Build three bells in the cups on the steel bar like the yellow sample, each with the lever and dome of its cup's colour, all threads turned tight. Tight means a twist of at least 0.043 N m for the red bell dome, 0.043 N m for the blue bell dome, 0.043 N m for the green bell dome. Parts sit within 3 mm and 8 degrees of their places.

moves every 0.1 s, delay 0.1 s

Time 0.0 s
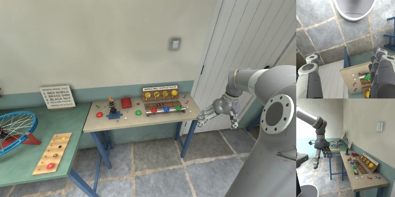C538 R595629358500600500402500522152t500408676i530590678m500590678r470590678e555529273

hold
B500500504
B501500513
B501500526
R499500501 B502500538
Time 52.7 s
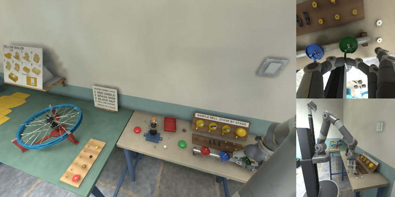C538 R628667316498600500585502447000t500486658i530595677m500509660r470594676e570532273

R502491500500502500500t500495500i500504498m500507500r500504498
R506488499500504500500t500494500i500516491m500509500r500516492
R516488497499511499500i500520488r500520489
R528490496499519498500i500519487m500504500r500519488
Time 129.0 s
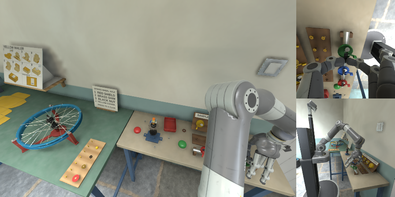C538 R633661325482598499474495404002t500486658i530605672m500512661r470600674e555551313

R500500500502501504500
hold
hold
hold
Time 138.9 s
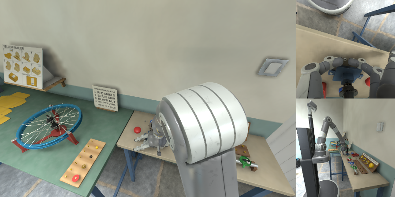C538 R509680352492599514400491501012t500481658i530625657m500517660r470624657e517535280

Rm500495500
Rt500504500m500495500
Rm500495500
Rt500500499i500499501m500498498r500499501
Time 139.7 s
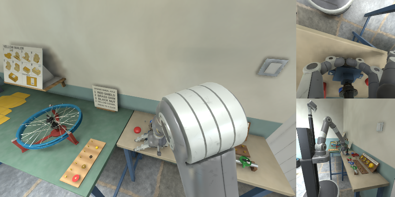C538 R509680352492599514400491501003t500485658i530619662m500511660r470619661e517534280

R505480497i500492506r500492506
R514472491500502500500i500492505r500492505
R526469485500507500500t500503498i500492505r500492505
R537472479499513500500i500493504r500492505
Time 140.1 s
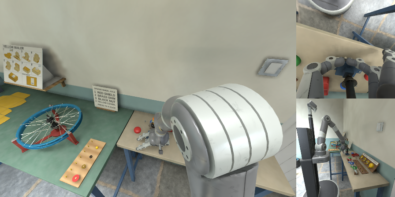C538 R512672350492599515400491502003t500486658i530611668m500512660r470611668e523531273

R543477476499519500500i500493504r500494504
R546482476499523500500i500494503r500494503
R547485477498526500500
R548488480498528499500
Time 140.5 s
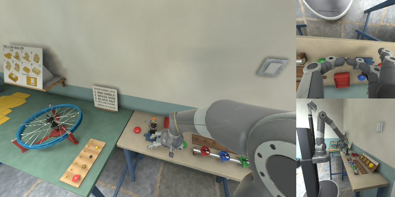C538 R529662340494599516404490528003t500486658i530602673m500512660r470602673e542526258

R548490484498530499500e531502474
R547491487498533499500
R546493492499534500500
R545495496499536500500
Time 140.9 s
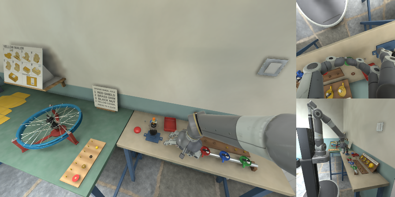C538 R550657333501599515426490567003t500486658i530600674m500512660r470600673e557527246

R544497501498538500500
R543498507498539500500
R539500512499538500500
R535503514500536500500
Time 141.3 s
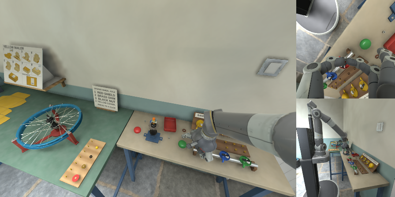C538 R572655333507599510481491598003t500486658i530600674m500512660r470600673e550526251

R529505514500531500500
R522507512500524500500
R514508508500516500500
R507509504501508499500
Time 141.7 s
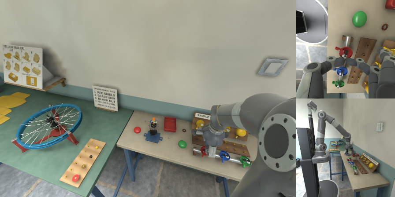C538 R582657338510599506520492598003t500486658i530600674m500512660r470600673e543527264

R502508501501502499500
R500505500
hold
hold
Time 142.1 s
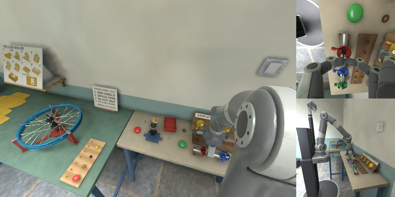C538 R584660340511599506527491596003t500486658i530600674m500512660r470600673e540528269

hold
hold
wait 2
R500503499
R500505499
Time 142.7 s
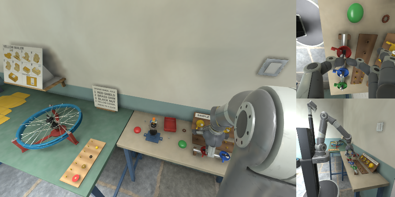C538 R584660339511599506527491596003t500486658i530600674m500512660r470600673e540528269

R500505499
R500504499
R500503500
R500502500
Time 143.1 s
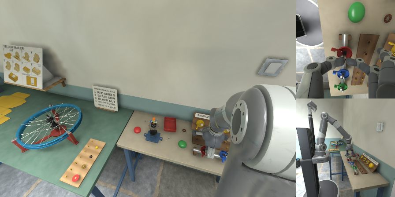C538 R584662339511599506527491596003t500486658i530600674m500512660r470600673e540528271

R500501500e496501504
R500501500
hold
hold
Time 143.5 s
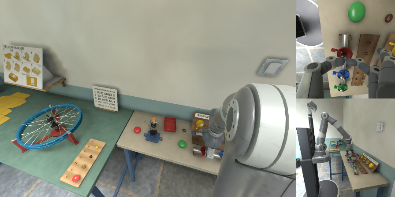C538 R584663339511599506527491596003t500486658i530600674m500512660r470600673e539529272

hold
R500502500
R500504500
R500505500
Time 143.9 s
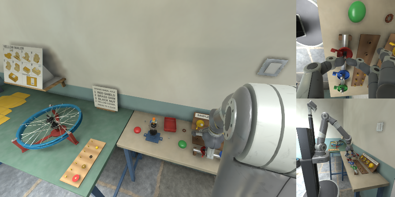C538 R584664339511599506527491596003t500486658i530600674m500512660r470600673e538529273

R500505500
R500504500
R500503500
hold
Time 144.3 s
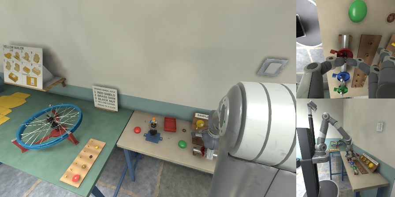C538 R584666339511599506527491596003t500486658i530600674m500512660r470600673e538529275

hold
hold
R500499500t500502499
Rt500501500m500498499
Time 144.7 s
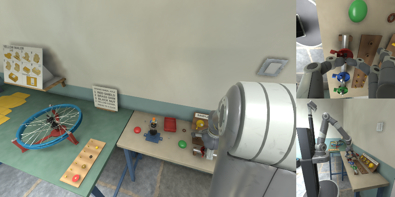C538 R584666339511599506527491596003t500486658i530600674m500512660r470600673e538529275

R500498500t500499500m500501500
R500496500t500498500m500502500
R499491501t500496500m500504500
R496487502500498501500t500496500i500510494m500505500r500510494
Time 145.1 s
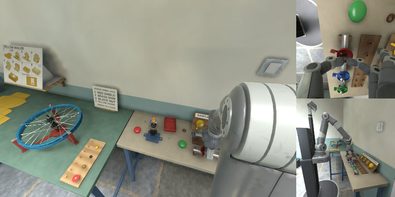C538 R584665339511599506527491596005t500484658i530600674m500513660r470600673e538529274

R487487507500493502500i500517490r500517490
R477490514501487502500i500519488r500518489
R465494521501481503500i500513490r500514490
R457496525501476504500i500507494r500508493
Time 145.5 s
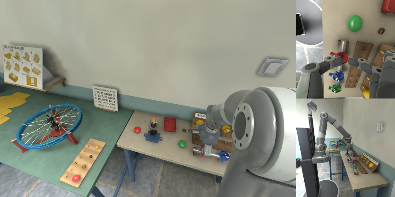C538 R577660344507599509513490599012t500481658i530619662m500517660r470617663e540528269

R454499527501474504500i500504496r500505495
R454502528501474505500r500503497
R454505528501474505500
R454509528501474505500
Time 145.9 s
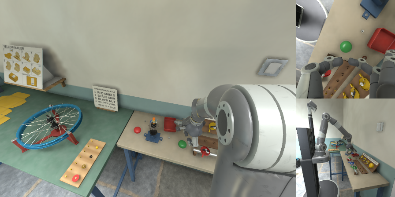C538 R554660357496599510470489595012t500481658i530619662m500517660r470624657e535530276

R457513527500476505500r500501500
R461517524500479505500e486514531
R471520518500484504500
R480521512500489503500
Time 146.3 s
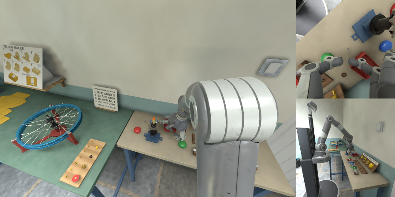C538 R538666367488599507445487582013t500481658i530620662m500517660r470625656e531534285

R491519506
R498514502501498501500
R500508499
hold
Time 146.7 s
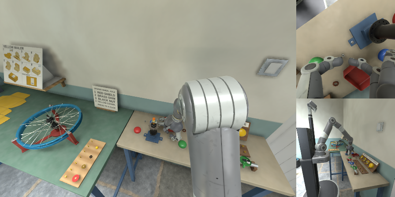C538 R534673369486599506438486578013t500481658i530620662m500517660r470625657e528538293

hold
hold
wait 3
R500498500501505499500
R500495500503510497500
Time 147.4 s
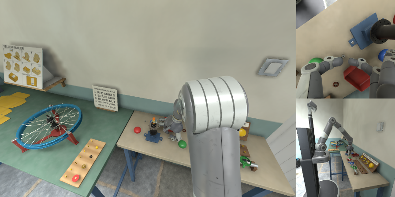C538 R534673369486599507439486578013t500481658i530620662m500517660r470625657e528538293

R500495499506516494500
R501496499507521492500
R500498499507522491500
R500500499506520491500
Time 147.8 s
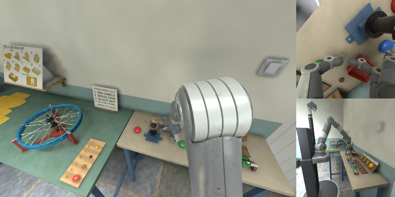C538 R535671369498598517461483590013t500481658i530620662m500517660r470625657e522535285

R500503499504513494500
R500505500502505497500
R501506500
hold
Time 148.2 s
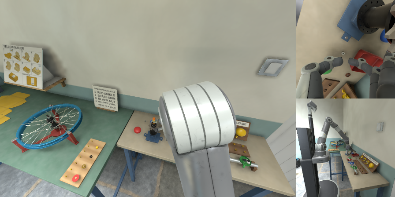C538 R535673369509597522474481595013t500481658i530620662m500517660r470625657e516537284

R500501500500500500500
hold
hold
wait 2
R500505500
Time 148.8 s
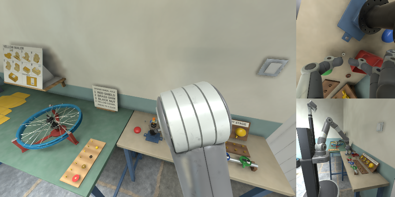C538 R535673369509597522474481595013t500481658i530620662m500517660r470625657e516537285

R500510500
R500513500e493506509
R500513500e494506509
R499510500
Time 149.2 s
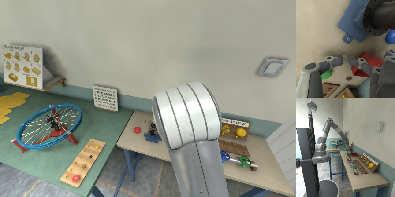C538 R535678369509597522474481595013t500481658i530620662m500517660r470625657e515538287

R500506500
R500503500
hold
hold
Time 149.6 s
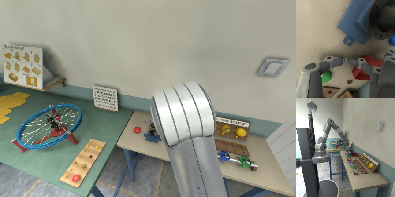C538 R535680369509597522474481595013t500481658i530620662m500517660r470625657e514540289

hold
Rt500505500m500495500
hold
Rt500505500m500495500
Rt500504500m500495500
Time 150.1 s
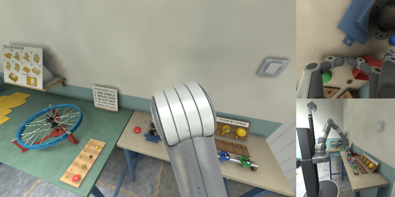C538 R535680369509597522474481595004t500485658i530620662m500513660r470625657e514540289

Rt500501500m500498500
Rt500500499i500504496m500496498r500499501
Rt500501498i500500499m500494496r500495504
Ri500497503r500492507
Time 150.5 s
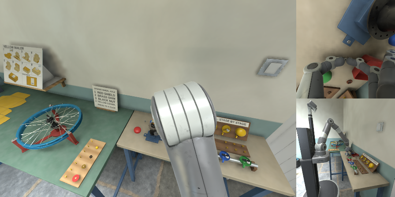C538 R535680369509597522474481595003t500485658i530618663m500512661r470623659e514540289

R500496499t500504498i500496503m500494497r500492506
R501490499i500497502r500492506
R505480498500501500500i500497502r500493505
R511471495500503500500i500495504r500492505
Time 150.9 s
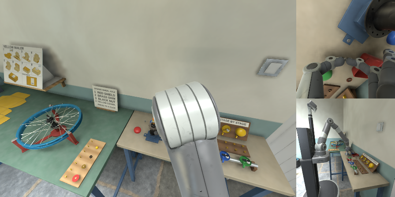C538 R535677369509597522474481595003t500485658i530613666m500512660r470614666e514539288

R522467489500505500500i500494504r500493505
R535468483499507501500i500496503r500494504
R544473479499509501500
R549479477499510501500
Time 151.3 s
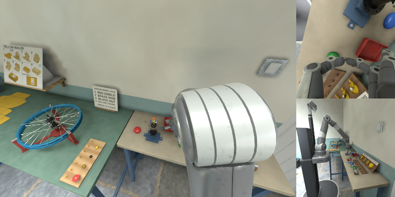C538 R547663363509597521483481597003t500485658i530609670m500512660r470606671e522532277

R551484475499510501500i500502498
R552488475500511500500
R553491474500511500500
R553493474499511500500
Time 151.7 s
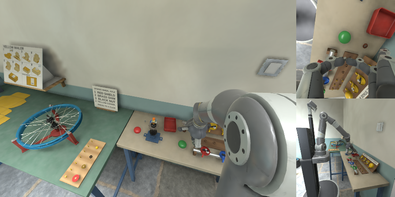C538 R569657352511597520498480598003t500485658i530606672m500512660r470605672e535528267

R553496474499511501500
R553499474500511501500e507500498
R551501475500510500500
R546502478499509500500
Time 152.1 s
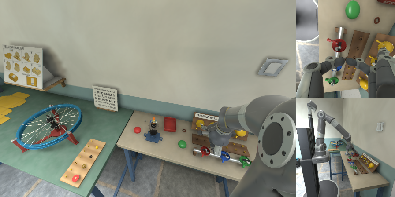C538 R594655339512598518516481597003t500485658i530605672m500512660r470605672e543527262

R540504481499508500500
R531507486500507500500
R521509490
R510510496500502499500
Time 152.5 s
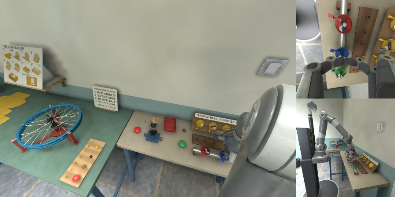C538 R608657333512598516526481595003t500485658i530605672m500512660r470605672e542528268

R503509499
R500505500
hold
hold
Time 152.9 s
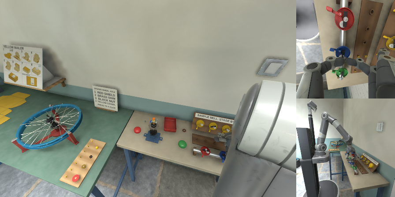C538 R609660332513598516527481595003t500485658i530605672m500512660r470605672e542529273

hold
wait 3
R500503499
R500505499
R500505499
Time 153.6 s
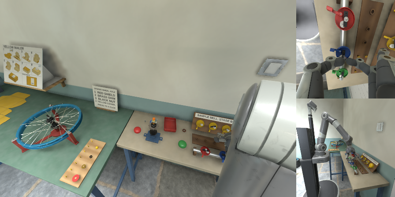C538 R609661332513598516526481595003t500485658i530605672m500512660r470605672e542529273

R500504500
R500503500
R500503500
hold
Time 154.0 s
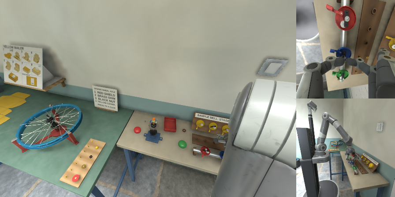C538 R609663332513598516527481595003t500485658i530605672m500512660r470605672e542529275

hold
R500500500
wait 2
R500502500
R500504500
R500506500
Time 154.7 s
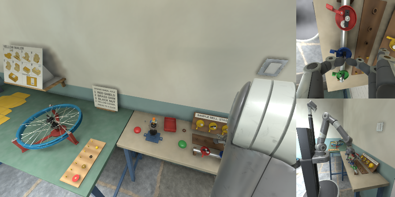C538 R609664332513598516526481595003t500485658i530605672m500512660r470605672e542530276

R500506500
R500504500
R500502500
hold
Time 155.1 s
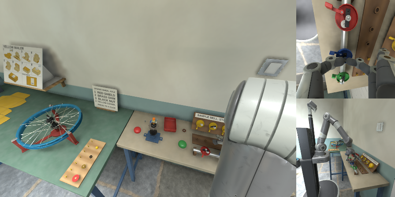C538 R609666332513598516526481595003t500485658i530605672m500511660r470605672e542530278

hold
hold
R500500500t500502499i500503498m500497499
R500499500t500499500i500501500m500499500
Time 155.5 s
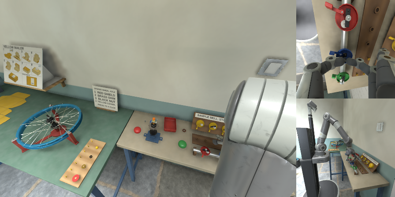C538 R609666332513598516526481595003t500485658i530605672m500512660r470605672e542530278

R500498500t500498500m500502500
R500496500t500497500m500503500
R500490500t500496500i500504497m500506500r500504498
R499483500i500511492r500511492
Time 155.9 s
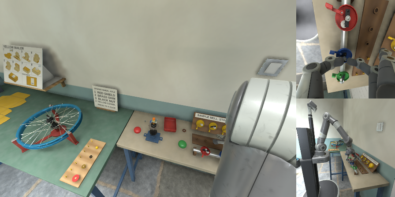C538 R609664332513598516527481595007t500483658i530605672m500514661r470605672e542530277

R496472502500501500500i500513491r500511492e505492468
R493464504500502500500i500513490e514491454
R488462507500504501500i500509492r500507495
R483464510499507501500i500506495r500507495e527498454
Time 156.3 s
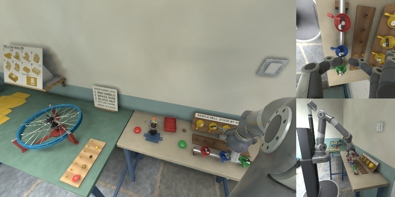C538 R606650334513598516530480594013t500481658i530620661m500517661r470613667e549526257

R480465512499509501500i500504496
R472464517500512500500r500505496
R462465522500514501500r500507494
R456470527500516501500
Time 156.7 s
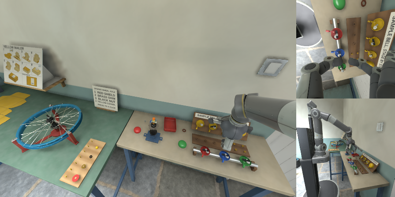C538 R596636340515598514543480588013t500481658i530621661m500517661r470620662e554526246

R452475529500517501500i500503497r500504496
R450481530500518502500i500503497
R450485530501518502500i500503497
R449490532501517501500i500503497r500504496
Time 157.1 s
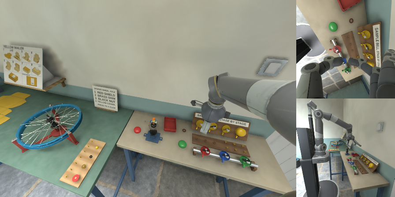C538 R575625352517598511565481573013t500480658i530618663m500517661r470621660e550526251

R449493532501517501500i500503497r500503497
R449497532501516502500
R449500533502516502500i500505496
R450504533502516501500i500506495r500503497
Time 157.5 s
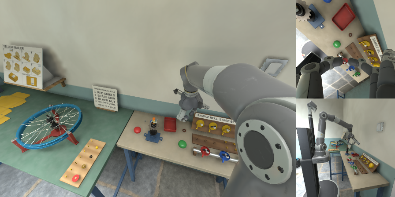C538 R553623366518598507582481554013t500480658i530616665m500517661r470620661e539527264

R450507533501515501500i500505496
R450511533501514501500i500505496r500503497e463517534
R450514533502513501500i500505496r500503497
R451518533502512500500i500505496r500503497
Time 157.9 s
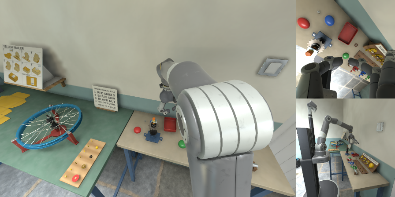C538 R528627382519598504593481530013t500480658i530622660m500517661r470618663e520535284

R453522532502511500500r500507494
R455528531501508501500
R457532530501506501500r500507493
R461539528501504501500i500502498r500503497
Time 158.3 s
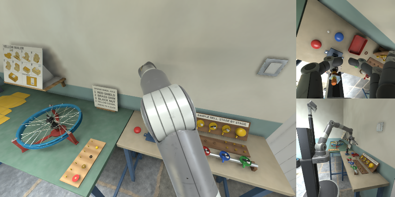C538 R510637395519598502596481518013t500480658i530623659m500517661r470623658e509545295

R465545525501502501500r500502498
R473549520r500503498
R481550514r500504496
R490544509i500503497r500502498
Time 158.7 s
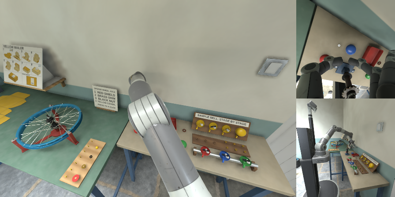C538 R495657404519598501597481515013t500480658i530623659m500517661r470623658e499560308

R496536505
R500525502
R501516500
R501507500
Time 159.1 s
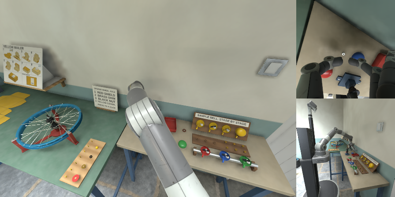C538 R493672406519598502597481515013t500480658i530622659m500517661r470625657e496569314

R501503500501500500500
hold
hold
hold
